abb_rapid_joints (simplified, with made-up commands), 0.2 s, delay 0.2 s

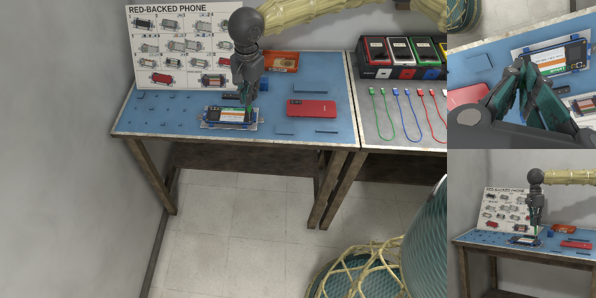R joints 88 35 92 106 89 92 -24, 709 -54 960, 0 -1 -100, 100 7 -1, 6. Torso joints 643. Base. Camera 271 425 1585, 46 -37 -81, -72 -69 -9
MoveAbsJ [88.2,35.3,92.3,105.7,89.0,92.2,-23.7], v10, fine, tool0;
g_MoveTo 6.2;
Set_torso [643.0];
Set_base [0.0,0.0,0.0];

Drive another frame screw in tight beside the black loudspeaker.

MoveAbsJ [87.9,35.3,92.3,105.8,88.5,92.1,25.0], v30, fine, tool0;
g_MoveTo 0.0;
Set_torso [639.0];
